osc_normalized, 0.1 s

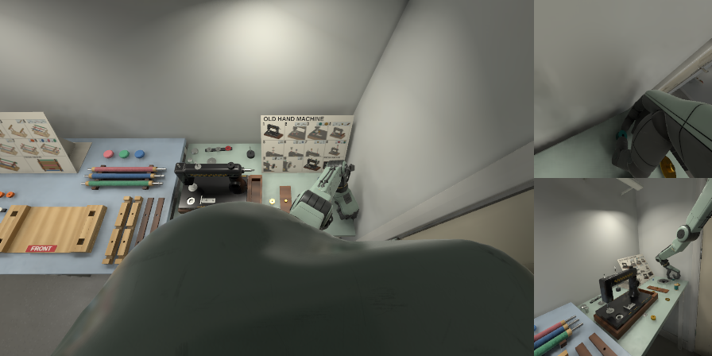R 273 -482 6, -1 0 -100, -99 -16 0, 5, tips 22 38 129, 24 72 131, 8 52 90, -13 48 80. Base. Camera 90 -23 982, 43 -17 -88, -36 -93 0

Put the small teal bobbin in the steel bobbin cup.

[0.000, 0.000, 0.002, 0.000, 0.000, 0.000, 1.00, 0.001, 0.021, -0.005, 0.001, -0.021, -0.006, 0.000, -0.003, -0.006, 0.000, 0.000, -0.006, 0.000, 0.000, 0.000]
